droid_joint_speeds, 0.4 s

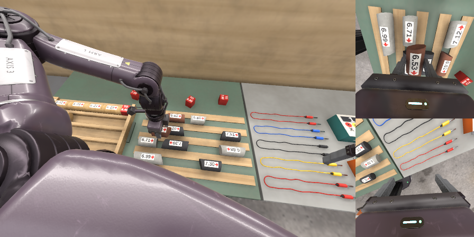R joints -16 127 11 117 -66 28 132, 409 -369 257, 0 0 -100, -1 -100 0, 110. L joints 110 59 -126 131 -69 -5 87, 341 227 113, 0 0 -100, 95 32 0, 47. Torso joints 780. Base. Head 26 57. Camera 119 30 653, 49 24 -84, 43 -90 0

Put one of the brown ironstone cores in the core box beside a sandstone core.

[-0.01, 0.00, 0.00, -0.01, 0.00, 0.00, 0.00, 0.00, 0.18, 0.97, -0.12, -0.09, -0.30, -0.10, -0.97, 0.73, 0.000, 0.000, 0.000, 0.000, 0.00, 0.00]
